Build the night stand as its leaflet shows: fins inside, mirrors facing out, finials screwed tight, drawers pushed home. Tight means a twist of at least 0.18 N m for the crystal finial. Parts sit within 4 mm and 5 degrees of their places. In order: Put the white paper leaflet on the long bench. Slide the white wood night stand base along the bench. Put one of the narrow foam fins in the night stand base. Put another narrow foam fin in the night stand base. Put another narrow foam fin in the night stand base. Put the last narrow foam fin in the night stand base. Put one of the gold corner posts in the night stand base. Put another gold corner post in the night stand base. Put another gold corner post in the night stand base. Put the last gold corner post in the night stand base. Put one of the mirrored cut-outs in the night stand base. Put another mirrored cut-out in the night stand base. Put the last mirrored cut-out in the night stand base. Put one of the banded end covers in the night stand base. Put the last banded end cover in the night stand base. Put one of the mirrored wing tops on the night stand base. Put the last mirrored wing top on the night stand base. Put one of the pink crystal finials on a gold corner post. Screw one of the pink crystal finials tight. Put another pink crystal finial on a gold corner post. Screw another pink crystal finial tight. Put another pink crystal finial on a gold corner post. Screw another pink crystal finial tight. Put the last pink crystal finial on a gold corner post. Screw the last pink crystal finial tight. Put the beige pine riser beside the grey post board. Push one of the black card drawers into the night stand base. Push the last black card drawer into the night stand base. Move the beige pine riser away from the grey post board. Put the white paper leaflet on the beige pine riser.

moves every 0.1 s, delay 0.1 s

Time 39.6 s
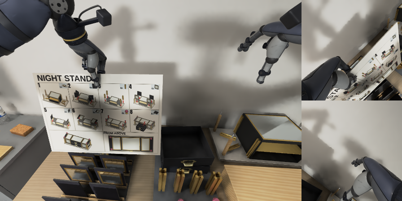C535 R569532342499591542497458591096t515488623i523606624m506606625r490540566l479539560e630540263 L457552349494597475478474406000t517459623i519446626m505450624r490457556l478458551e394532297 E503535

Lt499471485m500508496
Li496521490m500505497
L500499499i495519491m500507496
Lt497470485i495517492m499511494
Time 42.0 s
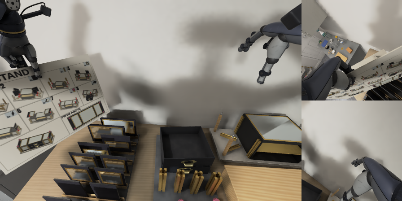C535 R569532342499591542497458591096t515488623i523606624m506606625r490540566l479539560e630540262 L397552363523597488586474455000t511460623i524448626m503447625r490457556l478458551e385529287 E503535

L462543492500477500500i497519492m503512494
L470547493500481501500
L478550495500486500500t506470485i493517492e488519491
L487549496500491500500m500513493e490516491
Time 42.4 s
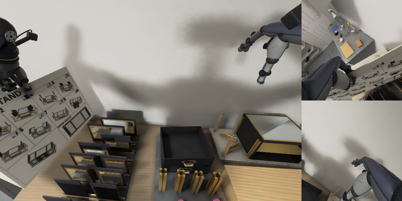C535 R569532342499591542497458591096t515488623i523606624m506606625r490540566l479539560e630540262 L381574361526597497596474487000t512460623i523451625m506447626r490457556l478458551e377541282 E503535

L494545497i496514494m499515492e492515493
L499541499500499500500e495514497
L500540499t510469484i497511495m500516491e496513497
L500533499
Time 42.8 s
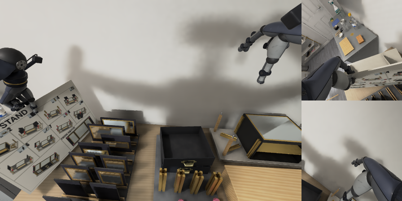C535 R569532342499591542497458591096t515488623i523606624m506606625r490540566l479539560e630540263 L379593360526597497596474491000t511461623i522452625m508447626r490457556l478458551e374547280 E503535

L500524500
L500513500t513469485i498513494
L500504499
L501499499i497512494m501514492
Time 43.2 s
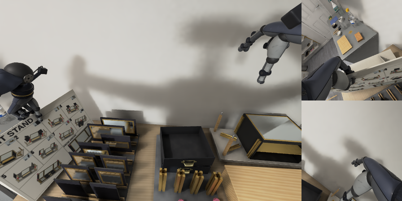C535 R569532342499591542497458591096t515488623i523606624m506606625r490540566l479539560e630540262 L379601360526597497596474491000t511462624i525453624m504448625r490457556l478458551e374549279 E503535

Lt512468484i495509496
hold
Lm504512493
L500499500500499500500t512467483i496512494
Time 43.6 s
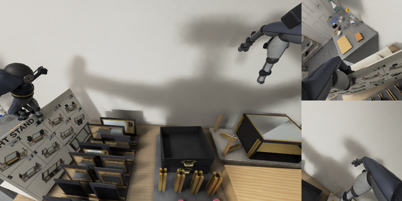C535 R569532342499591542497458591096t515488623i523606624m506606625r490540566l479539560e630540262 L379601360526597498596474491000t512462624i524452625m501449625r490457556l478458551e374549279 E503535

L499502501498495500500
L500504502497491501500m499513492
L500506502496489501500m498515491
L499507502496488501500
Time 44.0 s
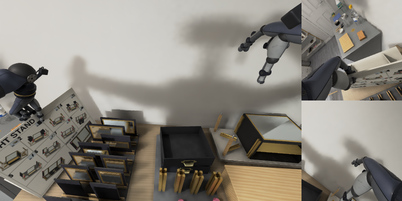C535 R569532342499591542497458591096t515488623i523606624m506606625r490540566l479539560e630540262 L379603361525597497597475503000t512462624i526454624m504446626r490457556l478458551e376549283 E503535

L497508501496488500500i494509496m501516491
L495509501496491499500
L488510501497495496500t512467484i495511495m501514492
L483510502499498493500t512467483i498513494
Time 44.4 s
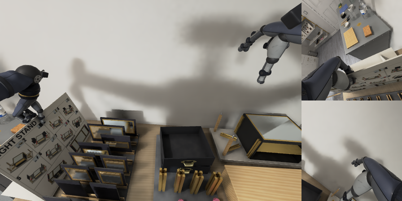C535 R569532342499591542497458591096t515488623i523606624m506606625r490540566l479539560e630540263 L377606361527596495595474516000t512461624i521451625m505447625r490457556l478458551e379550287 E503535

L479509501500500491500
L478508501500500491500m498515491
L478509501499500491500
L480509502499500492500
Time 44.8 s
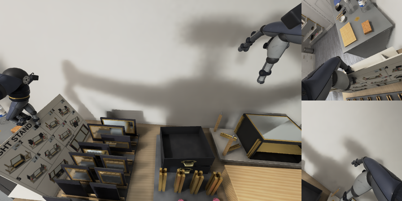C535 R569532342499591542497458591096t515488623i523606624m506606625r490540566l479539560e630540263 L368611362541591494590460518000t514462624i523452625m508448625r490457556l478458551e380554289 E503535

L483509502499500493500
L487507502500500494500
L493504501t511467483i497512494m497516490
hold
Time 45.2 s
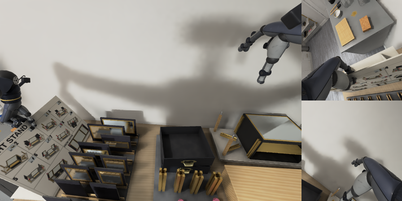C535 R569532342499591542497458591096t515488623i523606624m506606625r490540566l479539560e630540263 L362613363549587494586453518000t514462624i523452625m508448625r490457556l478458551e382556292 E503535

Li497510495
Li496509496m499514492
L499503500499500500500t508477491i497506498m500509495
Lt502495499i500502500m500503499
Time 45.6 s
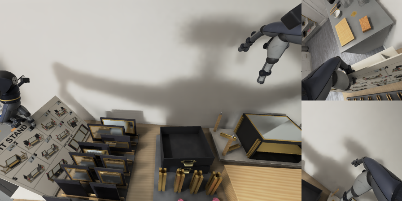C535 R569532342499591542497458591096t515488623i523606624m506606625r490540566l479539560e630540263 L362613363549587494586453517000t514462624i524452625m506448625r490457556l478458551e383556293 E503535

Lt500502500i501500500m499500500
Lt500502500i501499501m499498500
L499503500t501502499i501496501m500496500
Lt501503499i500493501m500494500r500501501l500500501
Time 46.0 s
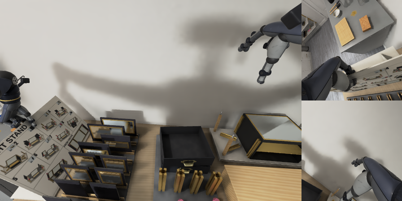C535 R569532342499591542497458591096t515488623i523606624m506606625r490540566l479539560e630540263 L362614363549587493586453518004t513467625i525451625m506446625r490457556l478458551e383556293 E503535

Lt502511499i500484500m500487500r500502504l501502504
Lt502513499i500483500m500487500l500501503
Lt502511500i500486500r500501506l500501504
Lt500501500i499493500l500500503
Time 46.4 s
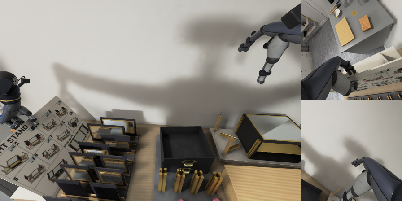C535 R569532342499591542497458591096t515488623i523606624m506606625r490540566l479539560e630540263 L362614363549587493586453518033t515480624i525433626m506432625r490459560l478460554e383556293 E503535

L499497500t500496501i499498500r500500504l501500503
L495491501
L491483502r500500502l500500502
L487476502
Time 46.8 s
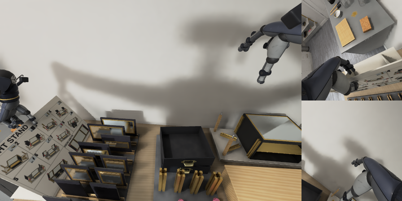C535 R569532342499591542497458591096t515488623i523606624m506606625r490540566l479539560e630540263 L360611363549587493586453518031t515477625i524431626m506431625r490459564l478460558e385555294 E503535

L485473502t500499500
L487476502r500501501l501501501
L491482501
L495491501
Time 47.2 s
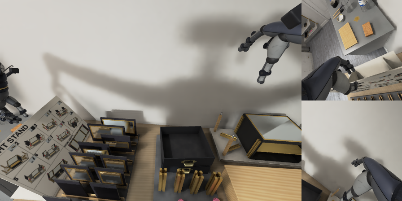C535 R569532342499591542497458591096t515488623i523606624m506606625r490540566l479539560e630540263 L354601364549587493586453518030t515476625i524431626m506431625r490460566l478461559e394551302 E503535

hold
hold
L499500499
hold
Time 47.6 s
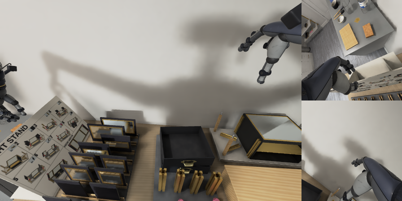C535 R569532342499591542497458591096t515488623i523606624m506606625r490540566l479539560e630540263 L354600364549587493586453518030t515476625i524431626m506431625r490460566l479461559e396551304 E503535

hold
E495501
E476502
E445504
L500500500 E412506
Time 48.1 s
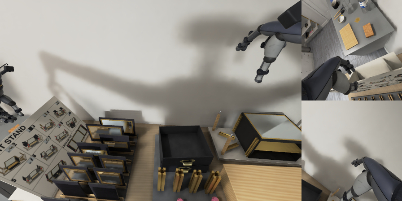C535 R563532345496591542493458590096t515488623i523606624m506606625r490540566l479539560e628540269 L347600356549587495585453522030t515476625i524431626m506431625r490460566l479461559e393551298 E500535

E386508
E377508
E386508
E413506
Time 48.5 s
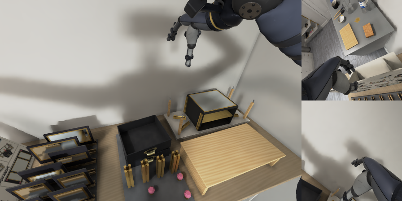C536 R513531361480591537458458580096t515488623i523606624m506606625r490540566l479539560e602539316 L310599287547587515570453554030t515476625i524431626m506431625r490460566l479461559e374550252 E478537

E448504
hold
hold
hold
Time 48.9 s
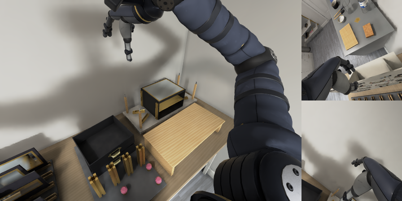C538 R473531359470591530436458564096t515488623i523606624m506606625r490540566l479539560e572539343 L301599228540587528551453572030t515476625i524431626m506431625r490460566l479461559e373550213 E460538

hold
hold
hold
L502497502499504501500
L505495505499507502500
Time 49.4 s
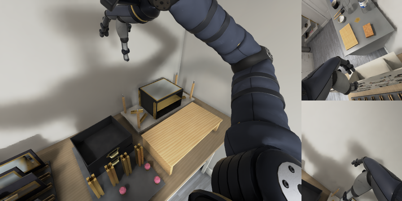C538 R472531359470591530436458564096t515488623i523606624m506606625r490540566l479539560e571539343 L301598227541587527552454572030t515476625i524431626m506431625r490460566l479461559e372549209 E460538

L511494507499511503500e497491457
L517495511498515504500
L523495515498518505500
L529495520498522506500
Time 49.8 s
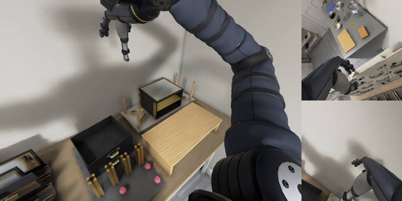C538 R472531359470591530436458564096t515488623i523606624m506606625r490540566l479539560e571539344 L308597232539590516569459560030t515476625i524431626m506431625r490460566l479461559e372547192 E460538

L536496524498526508500
L543497524499528509500
L549497523500531509500e507498468
L554498521501533510500
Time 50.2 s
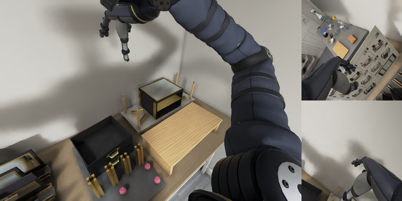C538 R472531359470591530436458564096t515488623i523606624m506606625r490540566l479539560e571539343 L325595241530596499592472527030t515476625i524431626m506431625r490460566l479461559e374546177 E460538

L559499517502535510500
L562500512503537510500
L562502507505537509500
L559504502506535508500
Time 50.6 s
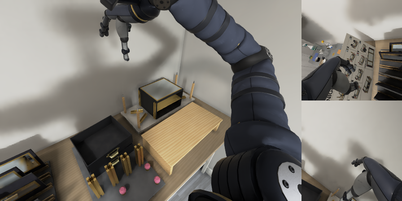C538 R472531359470591530436458564096t515488623i523606624m506606625r490540566l479539560e571539343 L350595246511599493596487475030t515476625i524431626m506431625r490460566l479461559e378550162 E460538

L551505499506531507500
L540506499506526505500
L526507499505519503500
L514506499503513501500
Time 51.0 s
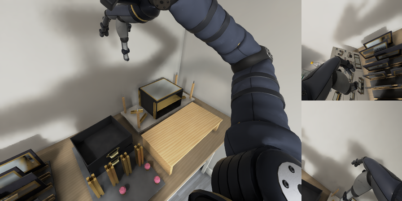C538 R472531359470591530436458564096t515488623i523606624m506606625r490540566l479539560e571539344 L366597246500600498582498443030t515476625i524431626m506431625r490460566l479461559e384554153 E460538

L506504500502507500500
hold
hold
hold
B500500497
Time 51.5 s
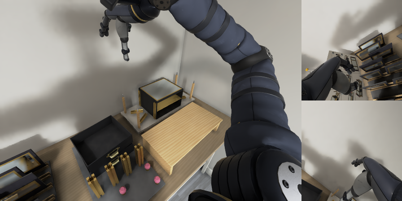C538 R472531359470591530436458564096t515488623i523606624m506606625r490540566l479539560e571539343 L368599246500600500576500436030t515476625i524431626m506431625r490460566l479461559e386556148 E460538

B500500491
B500500481
B500500471
R502500501 B500500462
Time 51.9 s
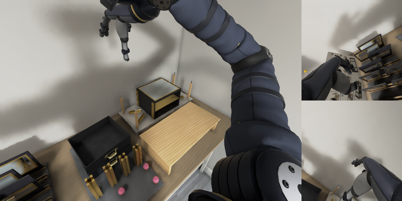C538 R472531359470591530436458564096t515488623i523606624m506606625r490540566l479539560e573539343 L368599246500600500577500436030t515476625i524431626m506431625r490460566l479461559e386556150 E460538

L501499502 B500500454
B500500446
R501500500 B500500439
B500500434
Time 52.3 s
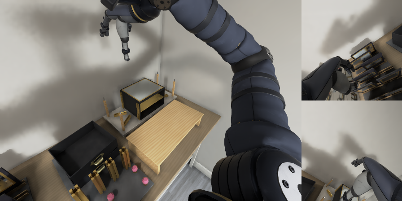C538 R473531359470591530436458564096t515488623i523606624m506606625r490540566l479539560e571539343 L368598246500600500577500436030t515476625i524431626m506431625r490460566l479461559e386555149 E460538

L501500500 B500500428
R501500500 B500500424
L501500501 B500500421
R501500500 B500500419
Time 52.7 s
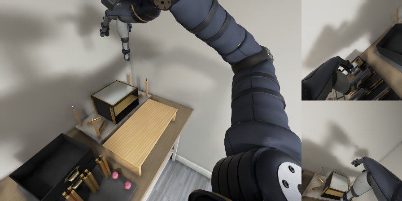C538 R473531359470591530436458564096t515488623i523606624m506606625r490540566l479539560e571539343 L368599246500600500577500436030t515476625i524431626m506431625r490460566l479461559e386555149 E460538

B500500417
B500500418
B500500419
B500500422
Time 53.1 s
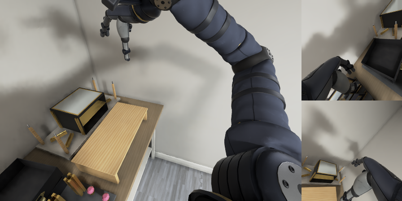C538 R473531359470591530436458564096t515488623i523606624m506606625r490540566l479539560e575539341 L368599246500600500577500436030t515476625i524431626m506431625r490460566l479461559e384555153 E460538

B500500425
B500500430
L500500499 B500500435
B500500442
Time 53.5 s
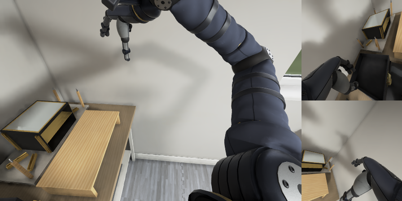C538 R473531359470591530436458564096t515488623i523606624m506606625r490540566l479539560e574539342 L368598246500600500577500436030t515476625i524431626m506431625r490460566l479461559e384555152 E460538

B500500449
L500500499 B500500458
B500500466
R499500499 B500500475
